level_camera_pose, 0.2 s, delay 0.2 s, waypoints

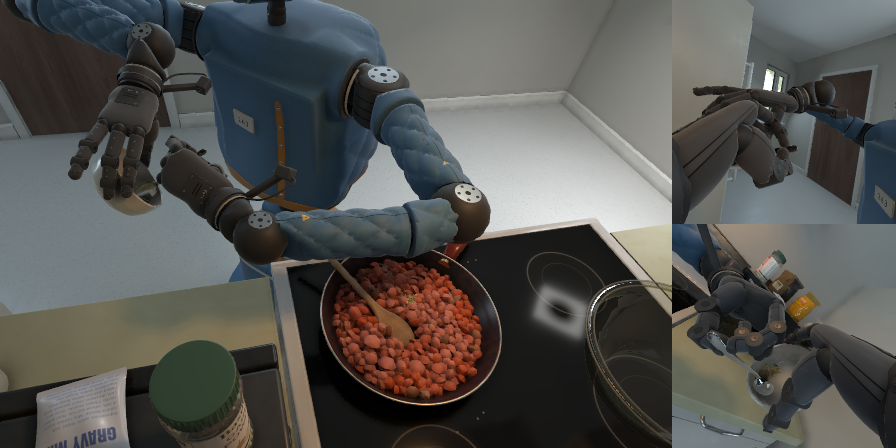R -278 430 475, -14 87 -48, 8 -47 -88, 96, tips 11 -14 120, 29 110 121, 6 107 127, -22 144 97. L -203 427 533, -28 42 86, 83 56 0, 0, tips 17 -36 108, 24 -51 109, 6 -44 68, -13 -41 61. Camera 644, 6 73 68, 100 -8 0
R430607369486587452508453412096t500500500i500500500m500500500r500500500 L449607383472542586583556500000t500500500i500500500m500500500r500500500

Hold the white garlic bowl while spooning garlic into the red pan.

R430607369485587453508454412092t501517505i499488504m500487501 L450608381483565574588543482001t501496497i500503499
